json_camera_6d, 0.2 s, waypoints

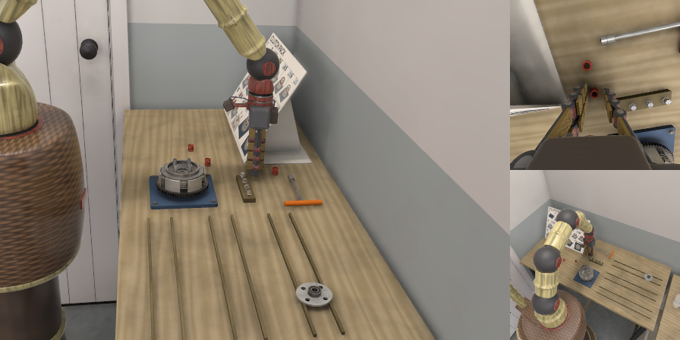R 1 -12 1608, -7 90 44, 2 44 -90, 30. Base. Camera 1544, 6 -90 -44
{"arm": {"position": [0.001, -0.012, 1.608], "rotation": [0.998, 0.051, 0.048, 0.021, 0.438, -0.899], "gripper": 0.030}, "base": [0.000, 0.000, 0.000]}

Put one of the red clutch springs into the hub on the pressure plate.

{"arm": {"position": [0.001, -0.012, 1.609], "rotation": [0.998, 0.047, 0.047, 0.021, 0.441, -0.897], "gripper": 0.012}, "base": [0.000, 0.000, 0.000]}
